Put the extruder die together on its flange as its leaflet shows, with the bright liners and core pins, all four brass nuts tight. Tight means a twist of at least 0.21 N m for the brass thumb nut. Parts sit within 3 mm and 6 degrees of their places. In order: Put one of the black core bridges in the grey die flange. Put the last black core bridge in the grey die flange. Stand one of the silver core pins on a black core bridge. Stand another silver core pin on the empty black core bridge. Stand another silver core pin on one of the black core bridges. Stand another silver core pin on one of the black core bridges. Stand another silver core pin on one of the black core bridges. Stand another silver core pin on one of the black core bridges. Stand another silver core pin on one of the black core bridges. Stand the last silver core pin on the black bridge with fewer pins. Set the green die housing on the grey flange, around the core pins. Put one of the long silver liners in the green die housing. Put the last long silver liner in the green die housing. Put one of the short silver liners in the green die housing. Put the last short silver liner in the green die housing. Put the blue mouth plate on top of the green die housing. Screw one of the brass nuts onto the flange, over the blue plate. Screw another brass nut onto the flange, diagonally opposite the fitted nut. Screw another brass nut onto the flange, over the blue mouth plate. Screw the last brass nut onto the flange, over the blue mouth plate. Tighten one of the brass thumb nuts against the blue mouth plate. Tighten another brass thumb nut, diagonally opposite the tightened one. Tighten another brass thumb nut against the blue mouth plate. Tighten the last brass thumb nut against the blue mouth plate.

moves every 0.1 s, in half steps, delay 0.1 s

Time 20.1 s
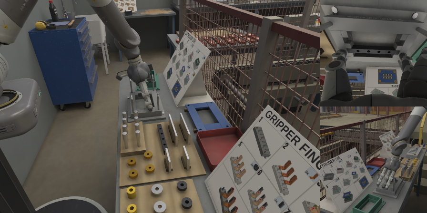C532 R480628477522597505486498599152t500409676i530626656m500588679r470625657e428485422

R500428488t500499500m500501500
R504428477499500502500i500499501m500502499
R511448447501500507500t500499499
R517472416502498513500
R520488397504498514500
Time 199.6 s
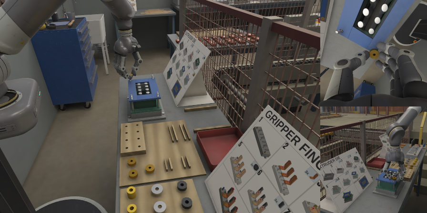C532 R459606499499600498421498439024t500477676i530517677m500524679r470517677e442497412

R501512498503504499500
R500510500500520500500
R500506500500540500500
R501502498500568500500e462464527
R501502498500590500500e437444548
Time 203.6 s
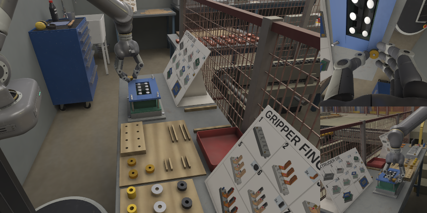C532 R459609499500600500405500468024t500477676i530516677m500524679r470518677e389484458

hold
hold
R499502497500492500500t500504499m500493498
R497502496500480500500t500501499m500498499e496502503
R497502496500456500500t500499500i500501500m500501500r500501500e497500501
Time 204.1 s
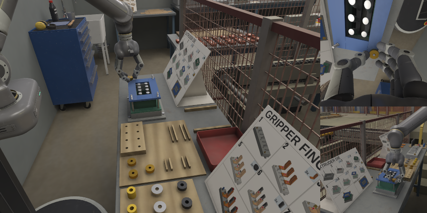C532 R459609499500600500405500469024t500477676i530516677m500524679r470518677e387485459

R496502498500428500500t500498500i500503500m500503500r500503500
R499500497500406500500t500498500i500504500m500504500r500504500
R501498498500392500500t500497500i500505500m500505500r500505500
R500498500500386500500t500497500i500507501m500502500r500505501
R499498502500386500500t500497499i500506501r500505501
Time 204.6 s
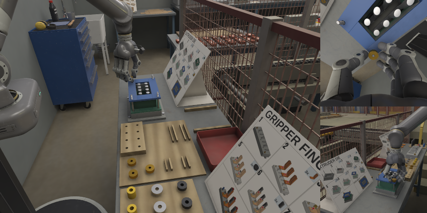C532 R459610498500600500449500414032t500472676i530520677m500527679r470521677e391483455

R500500500500386500500t500499500m500499500
R501500498500386500500
R502498501500388500500i500502500
R502498501500390500500
R500500500499392502500r500501500
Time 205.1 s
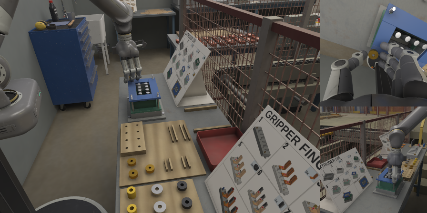C532 R459609498501600500553499415034t500470676i530526678m500528679r470526678e398480448

R500500500499392502500
R500500500502392501500
R501500498502392501500
R501498498500392500500
R500498500500392500500
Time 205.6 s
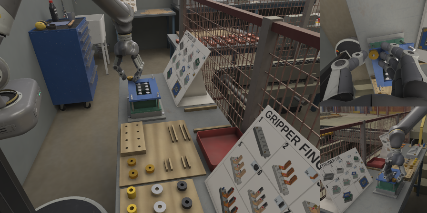C532 R459610498500600500600500503034t500471676i530527678m500528679r470527678e405479442

R499500502500392500500
R500500500500392500500
R500500500500392500500
R500500500500392500500
R500500500500392500500
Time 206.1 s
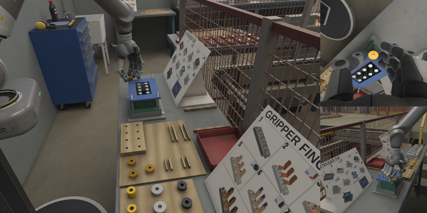C532 R459609498500600500548500588034t500471676i530527678m500528679r470527678e412480436

R500500500500392500500
R498500499500392500500
R498500499500392500500
R500500500498392499500
R501500498498392499500
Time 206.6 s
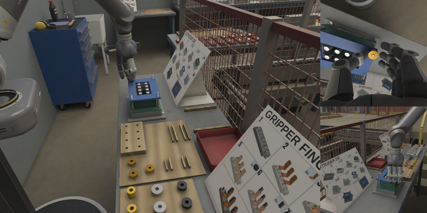C532 R459609498500600500448500586034t500471676i530527678m500528679r470527678e418481430

R500500500500392500500
R500502500500394500500
R501500498500396500500
R500500500500398500500
R498500499500400500500e530516478
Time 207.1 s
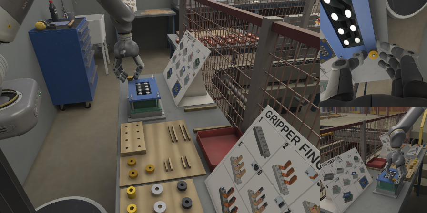C532 R459609498500600500400500500034t500471676i530527678m500528679r470527678e424483425

R500500500500428500500
R501500498500468500500
hold
hold
R500500500500504500500t500502499m500498499
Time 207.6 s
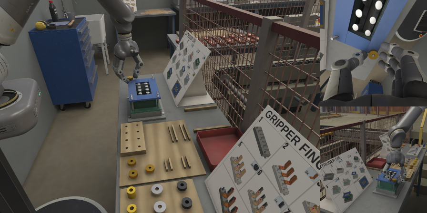C532 R459609498500600500414500449034t500471676i530527678m500528679r470527678e429486421

R500500500500510500500t500506499i500496500m500494499r500496500
R500498500500520500500t500506500
R500498500500544500500i500496500m500495500r500496500
R500500500500570500500t500499500i500496500m500496500r500496500
R500502500500590500500t500501499i500501500m500499500r500501500
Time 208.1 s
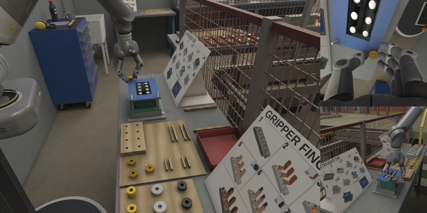C532 R459609498500600500406500466025t500474676i530524678m500523678r470523678e427485423

R500500500500602500500t500509497i500498499m500496499r500498499
R500500500500604500500t500517494i500495498m500493497r500495498
R500500500500604500500t500522492i500491497m500489496r500491497
R497500501500606500500t500519493
R496498503500606500500t500516494i500496499m500487496r500496499
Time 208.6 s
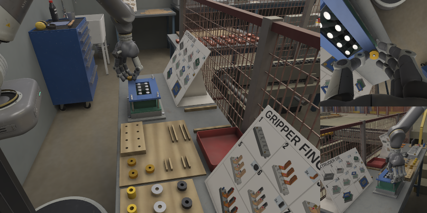C532 R460610498500600500417500556023t500478675i530518676m500524678r470518676e422482428

R496498503500604500500t500514495
R498498504500604500500t500512496i500501501r500501501
R498498504500606500500t500511496m500488497r500502501
R500498504500606500500t500510496i500502501
R500500504501606498500t500509497i500502501m500489497r500502501
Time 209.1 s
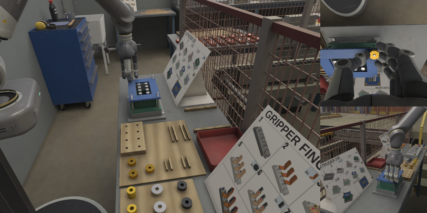C532 R459610498500600500504500600023t500478675i530515676m500524678r470515675e416480433

R501500503501608498500t500509497i500502501m500490497r500502501
R501498503500610500500t500509497
R501500503500610500500i500501500
R502500501500610500500m500491497r500501500
R502500501500610500500t500508497i500501500
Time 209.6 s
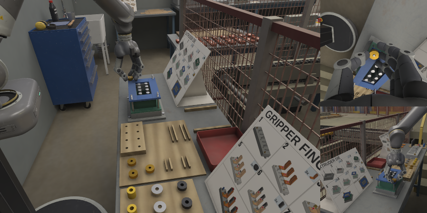C532 R459610498500600500588500547023t500477676i530517677m500524678r470517676e409479438

R502500501500610500500
R503500499500610500500
R503500499500610500500t500510497
R503500499500610500500
R502500496498612499500t500511497i500499500m500490498r500499500
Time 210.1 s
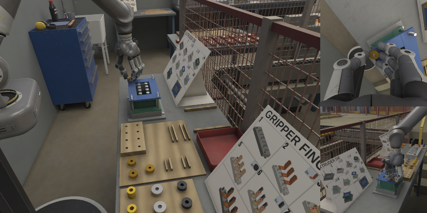C532 R459610498500600500584501446024t500477676i530518677m500524678r470518676e403480444

R502500496498612499500
R502500496500610500500m500490497
R500500496500610500500t500509497
R500502496500610500500t500508497i500501500m500491497r500501500
R499502497498610499500t500507497
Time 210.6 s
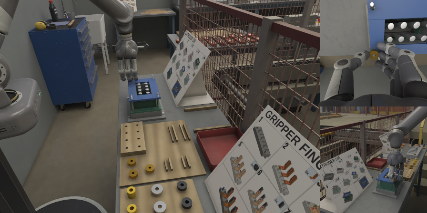C532 R459610499500600500494500400023t500477676i530517676m500524679r470517676e396481451

R497500496497610501500t500507498m500492498
R497502496500610500500r500501501
R497502496500586500500t500508497m500491497
R497500496500540500500
Rm500492497r500500499
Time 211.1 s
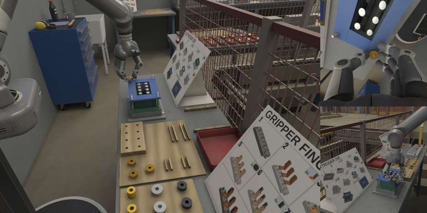C532 R459610498500600500414500450024t500476676i530518677m500523679r470518677e388484458

hold
R498500499
R498500499499496502500t500504499m500496499
R498500499499488502500t500500501m500499500r500500501
R496500498500468500500t500498500i500502500m500501500r500502501
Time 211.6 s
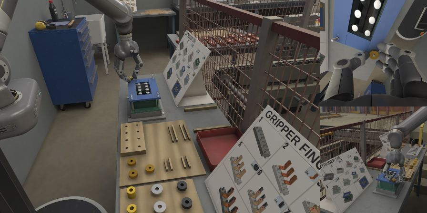C532 R459610498500600500412500453024t500476676i530518677m500524678r470518676e388484459

R496500498500440500500t500497500i500503500m500503500r500503501
R499500497500416500500t500496499i500505500m500504500r500504500
R501500498500400500500r500504500
R500500500500394500500t500498499
R502500501500392500500
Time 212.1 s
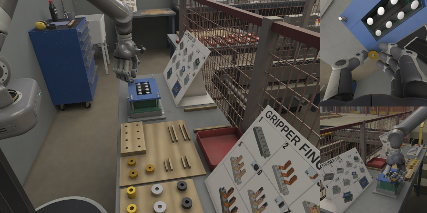C532 R459610498500600500456500410032t500471676i530522677m500527679r470522677e393482454

R502500501500390500500i500502501r500503500
R500498500500390500500i500503501
R501498498500392500500m500499499
R501500498500392500500i500502501r500502501
R500500500502392501500
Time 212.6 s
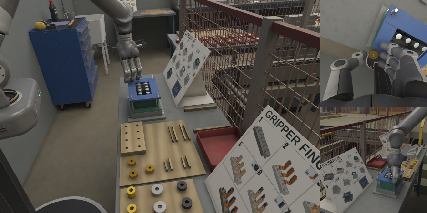C532 R459610498500600499556499417034t500471676i530525677m500527678r470526677e400480447

R500500500502392501500
R500500500500392500500
R500500500500390500500
R500498500500390500500
R500498500500392500500
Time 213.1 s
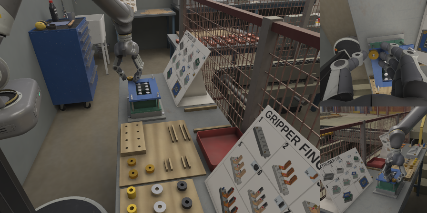C532 R459610498500600500600500507033t500471675i530527678m500527678r470527678e406479441

R500500500500392500500
R500500500500392500500
R500500500500392500500
R500500500500392500500
R500500500498390499500
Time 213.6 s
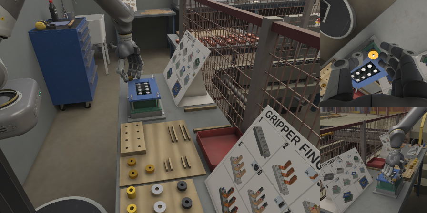C532 R459610498500600501544499590033t500471675i530527678m500527678r470527678e413480435

R500500500498390499500
R500500500500392500500
R500500500499392502500
R499500497499392502500
R498500499500392500500
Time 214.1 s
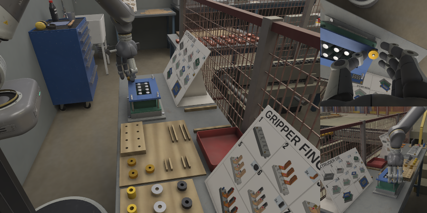C532 R459610498500600500444500583033t500471675i530527678m500527678r470527678e419482430

R498502499500392500500
R500500500500394500500
R503500499500396500500
R501500498500396500500
R500500500500412500500
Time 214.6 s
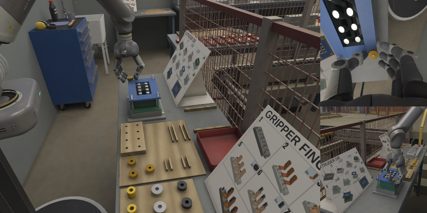C532 R459610498500600500400500495033t500471675i530527678m500527678r470527678e426484424

R500500500500454500500
hold
R500500500500500500500
hold
R500500500500504500500t500504500i500495500m500496500r500495500
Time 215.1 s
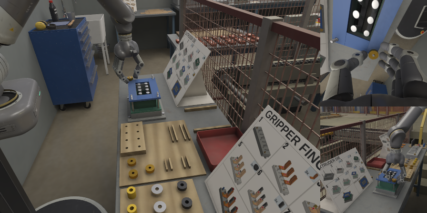C532 R459610498500600500410500456033t500471675i530527678m500527678r470527678e428485422

R500500500500510500500
R498500499500526500500i500495500r500495500
R500500500500554500500t500504501i500496500m500500501r500496500
R500500500500578500500t500505499i500497499m500498500r500497499
R500500500500594500500t500513496i500494498m500493498r500494498
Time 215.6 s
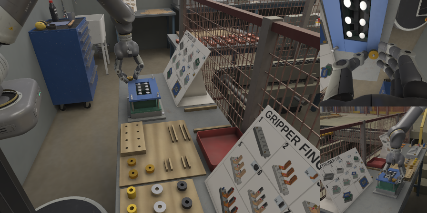C532 R459610498500600500401500485027t500474676i530520678m500525678r470521678e427485424

R498498499500602500500t500518493i500492497m500490497r500492497
R498498499500604500500t500514494i500494498m500492497r500495498
R497498501500604500500t500513495i500496499m500490497r500496499
R496498503500606500500t500511496
R496498503500606500500t500509497i500500501r500499500
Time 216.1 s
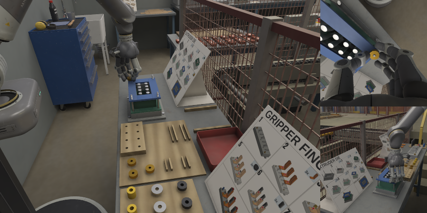C532 R460610498500600500432500574022t500478675i530513675m500524678r470514675e421482429

R496498503500604500500m500490498r500501501
R498498504500604500500t500508498i500501501m500491498
R498498504501606498500t500507498i500501500m500492498r500502501
R501498503501608498500t500506498i500502500m500493498
R501498503500610500500t500505498m500494498r500502500
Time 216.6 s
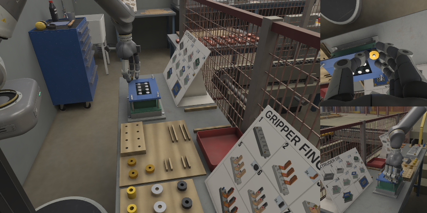C532 R459610498500600500527500596023t500477676i530514676m500523678r470514676e415480434

R501500503500610500500i500502501r500502501
R501500503500610500500
R501498503500610500500t500507498
R502498501500610500500
R502498501500610500500
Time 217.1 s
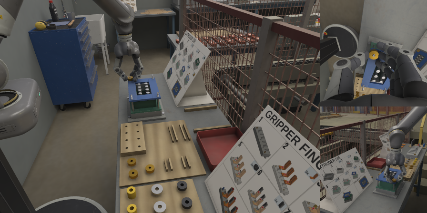C532 R459610498500600500597500524023t500476676i530516677m500523678r470517677e408480440

R500500500500610500500
R500500500501610498500
R500498500500610500500t500506498
R503498499500610500500
R503500499498610499500i500499500r500499500
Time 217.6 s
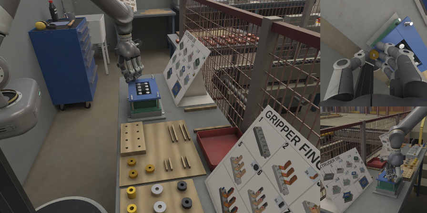C532 R459610498500600500569501427023t500477676i530516677m500523678r470517677e402480446

R501500498498610499500
R501500498500610500500m500494499
R499500497500612500500e478506520
R499500497500614500500
R499500497500616500500t500505499i500501500r500501500
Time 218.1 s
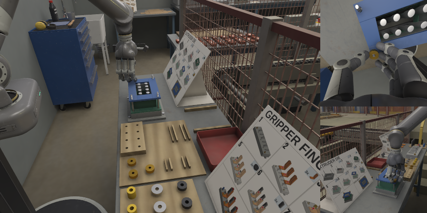C532 R459610498500600500469500405023t500476676i530515677m500523678r470516677e395482452

R499500497500612500500
R498500499500576500500t500505499
Rm500495499
R498500499500504500500t500504499
Rm500496499
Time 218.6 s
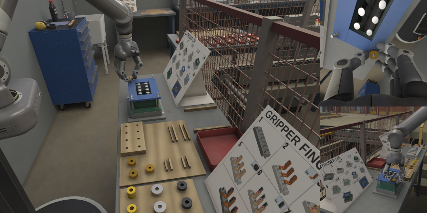C532 R459610498500600500417500445024t500476676i530516677m500523679r470517677e389484458

hold
R501500498498494499500t500502499m500499499
R501500498500484500500t500499500m500501500
R498500499500460500500t500498500i500502500m500502500r500502500
R498500499500434500500t500497500i500504500m500503500r500504500
R500500500500408500500t500496500i500505500m500504500r500505500
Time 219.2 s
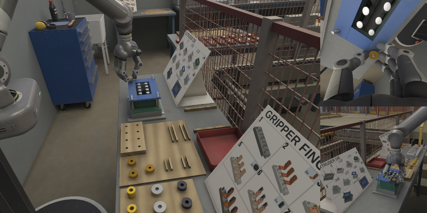C532 R459610498500600500426500433027t500474676i530516677m500524679r470517677e390483456

R500498500500392500500t500496499i500508500r500508500
R501498498500388500500i500507501m500501500
R501500498500390500500t500499500r500505501
R502500501500390500500t500501500
R502498501500390500500i500502500
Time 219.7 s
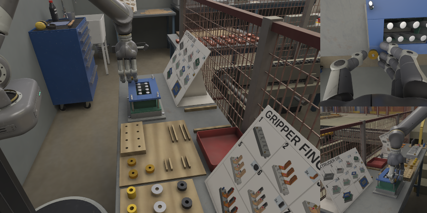C532 R459610498500600500515500401035t500470676i530525678m500528679r470526678e397481450

R500498500500390500500
R500500500500390500500i500501500
R500500500500390500500
R500500500500392500500
R500500500500392500500
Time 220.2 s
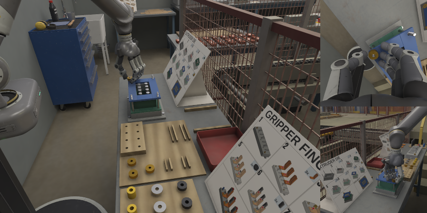C532 R459610498501600500594499465034t500471676i530527678m500528679r470527678e404480443

R500500500499390502500
R500500500499390502500
R500500500500390500500
R500500500500390500500
R500500500500390500500
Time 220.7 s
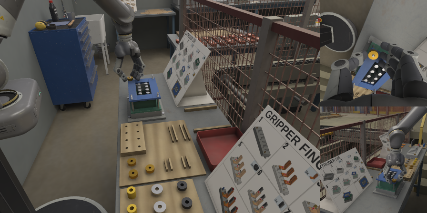C532 R459610498500600500577500564034t500471676i530527678m500528679r470527678e410480438

R500500500500390500500
R499500497500392500500
R498500499499392502500
R500500500499392502500
R502500501500394500500
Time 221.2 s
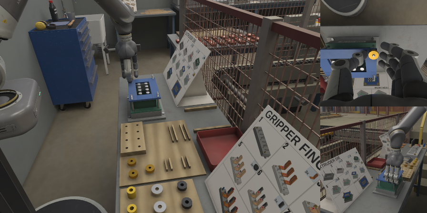C532 R459610498500600500482500598033t500471676i530527678m500528679r470527678e417481432

R501500498500396500500
R498500499500394500500
R500500500500394500500
R500500500500396500500
R500500500500396500500
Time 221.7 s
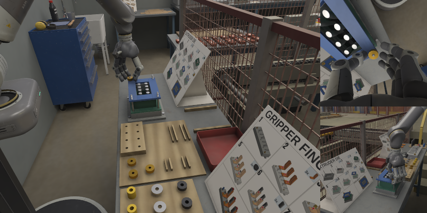C532 R459610498500600500407500537033t500471676i530527678m500528679r470527678e423483427

R500500500500396500500
R501500498500408500500
R499500497500448500500
hold
hold
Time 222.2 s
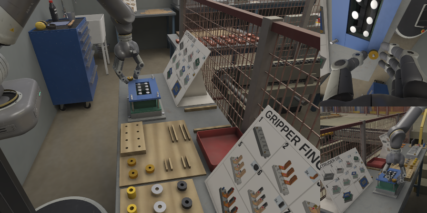C532 R459610498500600500410500456033t500471676i530527678m500528679r470527678e428486422

R500500500500508500500t500502500i500498500m500497499r500498500
R502500501500520500500t500505500i500495500m500494499r500495500
R500498500500546500500t500505500i500495500r500495500
R500500500500572500500t500505500i500495500m500495500r500495500
R499500502500590500500t500503499i500499499m500498499r500498499
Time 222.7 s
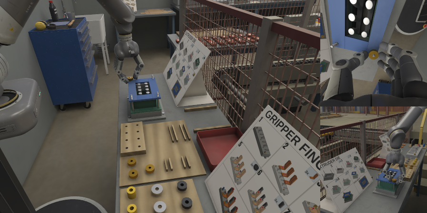C532 R459610498500600500404500473027t500474676i530523678m500524678r470523678e427485423

R500500500500600500500t500511496i500496498m500494498r500496498
R500500500500604500500t500517493i500493497m500491497r500493497
R498500499500606500500
R497498501500606500500i500495499m500489497r500495499
R496498503500604500500t500514495
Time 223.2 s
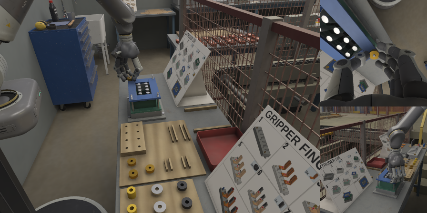C532 R460610498500600500421500562022t500478675i530516675m500524678r470516676e422483428

R496498503500604500500t500513496
R498498504500606500500t500512496
R498498504500606500500t500510496i500501500m500490497r500501500
R500498504501606498500t500509497i500502501r500501501
R500498504501608498500m500491498r500502501
